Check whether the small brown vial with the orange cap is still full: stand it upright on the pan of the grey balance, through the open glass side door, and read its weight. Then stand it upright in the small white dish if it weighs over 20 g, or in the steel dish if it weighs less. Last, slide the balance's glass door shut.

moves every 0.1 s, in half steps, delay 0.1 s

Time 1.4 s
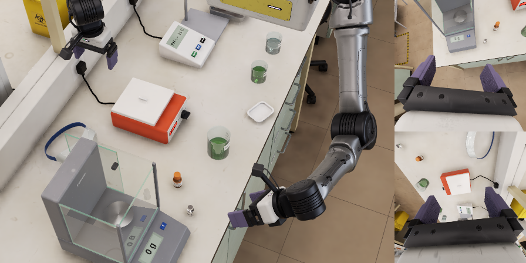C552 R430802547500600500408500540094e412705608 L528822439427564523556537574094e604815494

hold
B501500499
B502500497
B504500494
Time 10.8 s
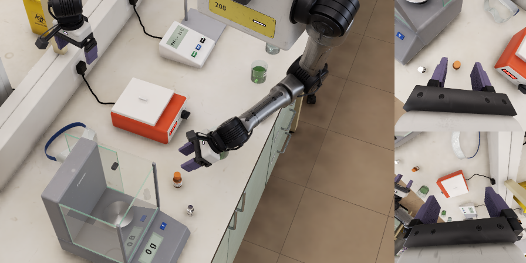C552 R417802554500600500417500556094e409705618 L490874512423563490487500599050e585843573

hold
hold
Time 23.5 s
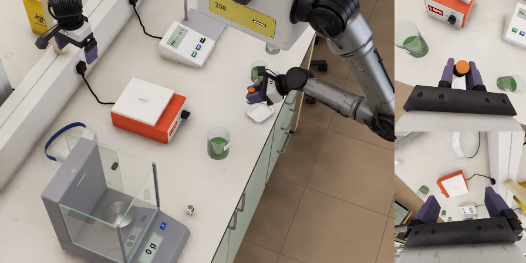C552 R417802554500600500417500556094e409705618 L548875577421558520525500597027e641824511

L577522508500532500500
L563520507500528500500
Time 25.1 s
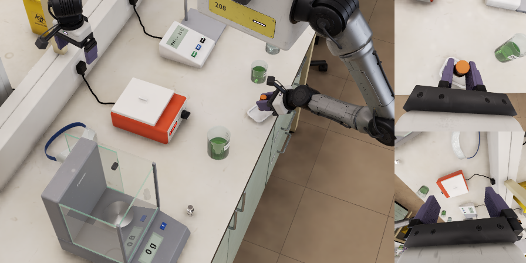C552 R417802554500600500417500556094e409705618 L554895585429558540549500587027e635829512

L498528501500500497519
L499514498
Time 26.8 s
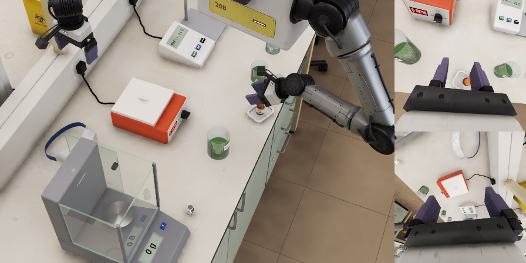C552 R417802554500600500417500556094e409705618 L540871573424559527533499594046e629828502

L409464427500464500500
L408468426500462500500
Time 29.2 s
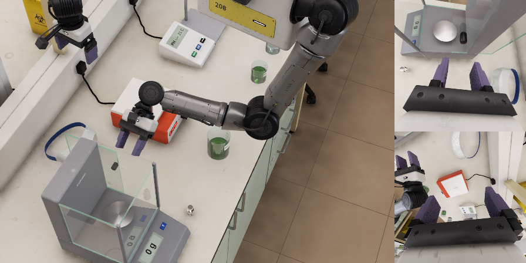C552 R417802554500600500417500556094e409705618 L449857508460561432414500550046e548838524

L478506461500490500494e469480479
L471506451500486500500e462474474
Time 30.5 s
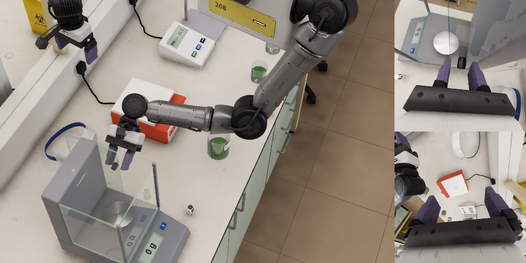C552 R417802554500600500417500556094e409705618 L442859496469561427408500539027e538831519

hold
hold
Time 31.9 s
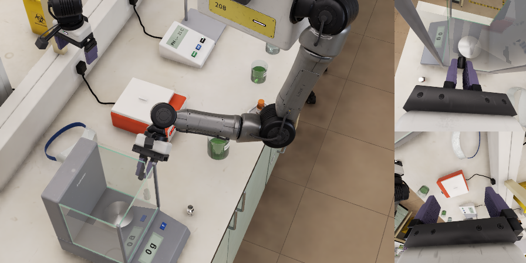C552 R417802554500600500417500556094e409705618 L464859487469561427408500540015e560841518

L512502495
L507502496
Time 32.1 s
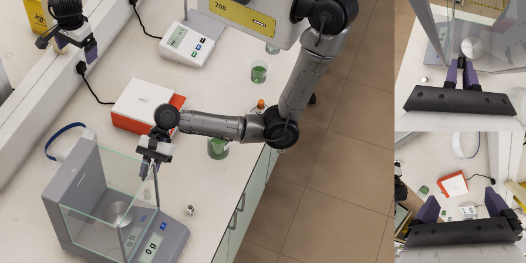C552 R417802554500600500417500556094e409705618 L465859486469561427408500539015e561841518

L506502498
L506502498
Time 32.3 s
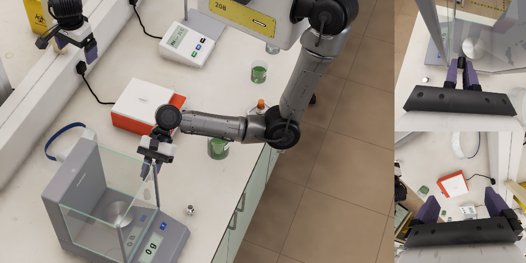C552 R417802554500600500417500556094e409705618 L466859486469561427408500539015e561841518

L506502498
L506502498
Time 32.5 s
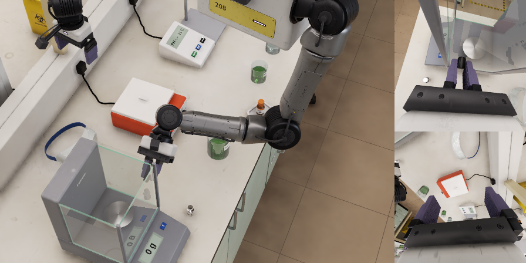C552 R417802554500600500417500556094e409705618 L466859485469561427408500539015e562841518

L506502498
L506502498
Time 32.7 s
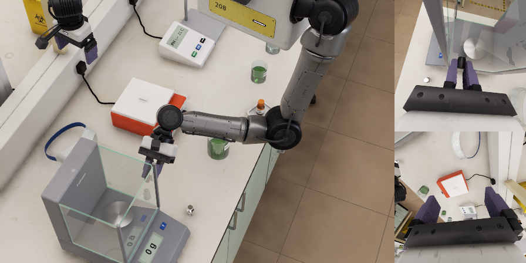C552 R417802554500600500417500556094e409705618 L467859485469561427408500539015e562841518

hold
hold
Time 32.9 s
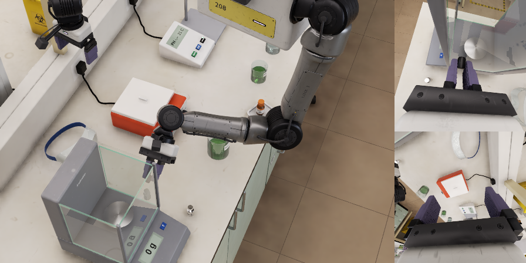C552 R417802554500600500417500556094e409705618 L467859485469561427408500539015e563842518

L503502497502500499521
hold
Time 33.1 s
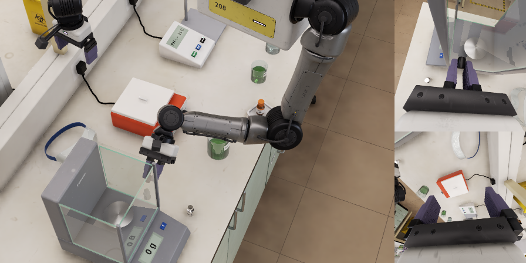C552 R417802554500600500417500556094e409705618 L467859485469561427408500540015e563842517

hold
L503502497500498500500
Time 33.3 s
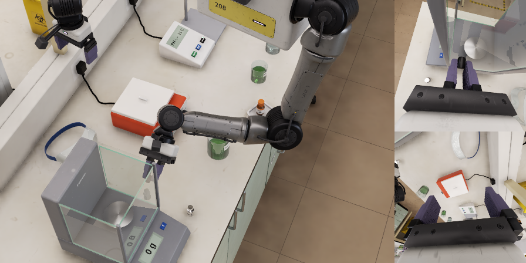C552 R417802554500600500417500556094e409705618 L468860485469562428408500539025e563842517

L500500500
hold
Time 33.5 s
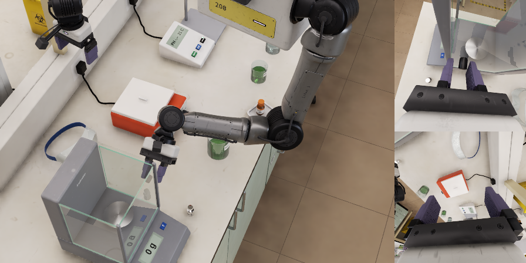C552 R417802554500600500417500556094e409705618 L468860485469562427408500539036e563842518

hold
hold
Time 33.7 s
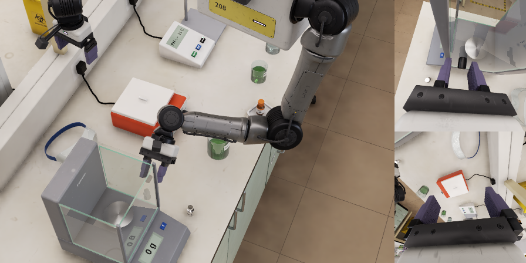C552 R417802554500600500417500556094e409705618 L467860485469562427408500539036e563842518

L503500510500500500512
L512500529
L517498551500500500524e514510520
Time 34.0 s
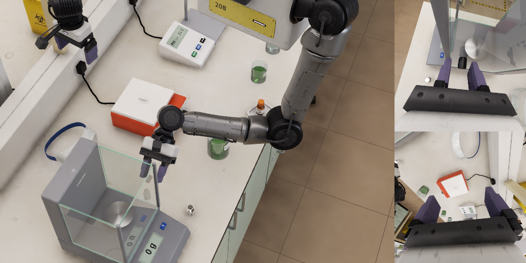C552 R417802554500600500417500556094e409705618 L468859486469562427408500539036e564842519

L517492567e512510527
L508486572e503508534
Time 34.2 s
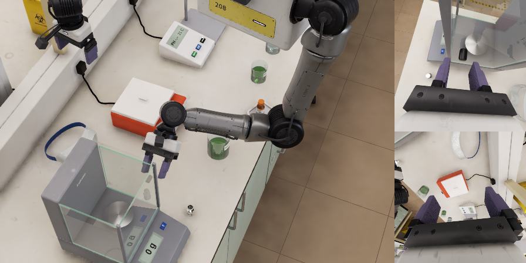C552 R417802554500600500417500556094e409705618 L470859492469562427408500539050e565843522

L499482569e491504536
L492482559
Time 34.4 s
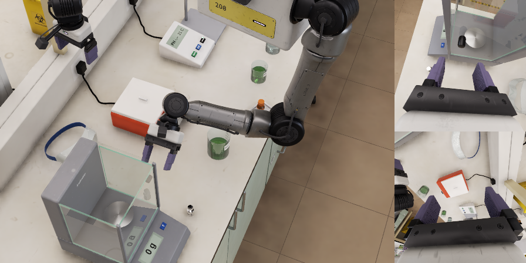C552 R417802554500600500417500556094e409705618 L471857500469562427408500539060e564844526

L492484546
L496488532
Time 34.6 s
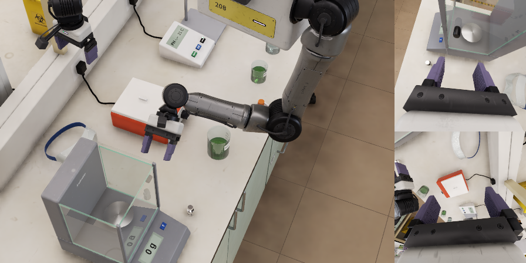C552 R417802554500600500417500556094e409705618 L470856505469561427408500539060e563844528

L499494517
hold
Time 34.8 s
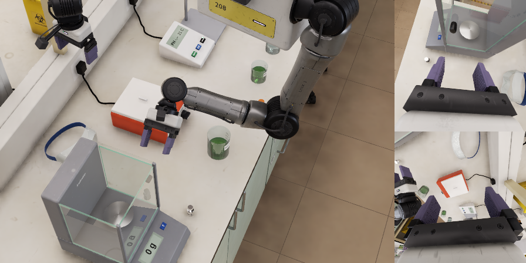C552 R417802554500600500417500556094e409705618 L470855508469562427408500539060e562844530

hold
hold
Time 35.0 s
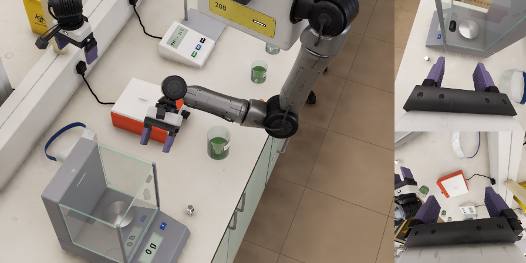C552 R417802554500600500417500556094e409705618 L469854509469561427408500539060e562844530

hold
hold
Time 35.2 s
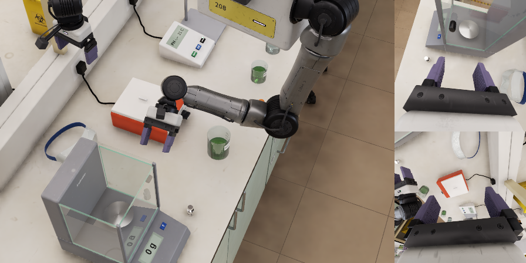C552 R417802554500600500417500556094e409705618 L469854509469562427408500539060e562844530

hold
hold
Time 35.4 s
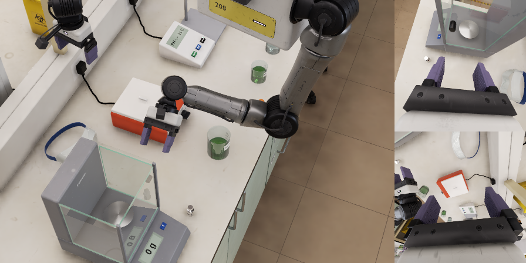C552 R417802554500600500417500556094e409705618 L469854509469562427408500539060e562844530

hold
hold
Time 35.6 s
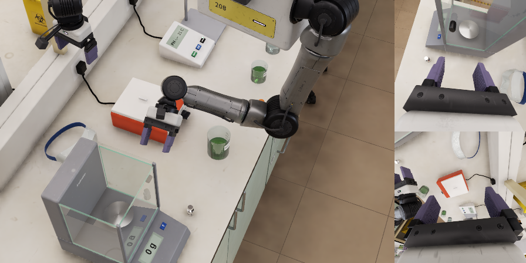C552 R417802554500600500417500556094e409705618 L469854509469562427408500539060e562844530

done
